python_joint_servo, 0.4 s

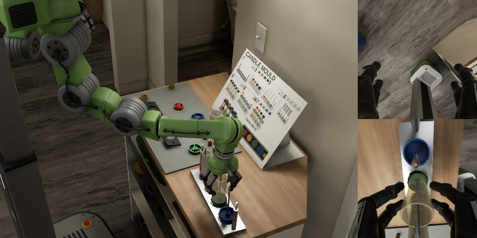R joints 49 6 50 43 140 125 -77, 407 -543 90, 2 7 -100, -97 26 0, 44, tips 19 -30 146, 18 30 146, -18 30 146, -18 -30 146. L joints 45 -21 93 46 106 164 -172, 363 478 249, 0 0 -100, 61 -79 0, 126, tips 18 74 147, 18 -74 147, -18 -74 147, -18 74 147. Torso joints 839. Base. Camera -302 -1359 1200, 44 66 -61, 83 -55 0
right.servo_j([0.847, 0.098, 0.866, 0.756, 2.437, 2.183, -1.344])
right.gripper.move(0.044)
right.move_thumb(0.019, -0.030, 0.146)
right.move_index(0.018, 0.030, 0.146)
right.move_middle(-0.018, 0.030, 0.146)
right.move_ring(-0.018, -0.030, 0.146)
left.servo_j([0.785, -0.360, 1.615, 0.803, 1.844, 2.862, -2.994])
left.gripper.move(0.126)
left.move_thumb(0.018, 0.074, 0.147)
left.move_index(0.018, -0.074, 0.147)
left.move_middle(-0.018, -0.074, 0.147)
left.move_ring(-0.018, 0.074, 0.147)
torso.move(0.839)
base.move(0.000, 0.000, 0.000)

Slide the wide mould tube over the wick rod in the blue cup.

right.servo_j([0.851, 0.076, 0.950, 0.751, 2.378, 2.277, -1.404])
right.gripper.move(0.049)
right.move_thumb(0.019, -0.032, 0.146)
right.move_index(0.018, 0.033, 0.146)
right.move_middle(-0.018, 0.032, 0.146)
right.move_ring(-0.018, -0.033, 0.146)
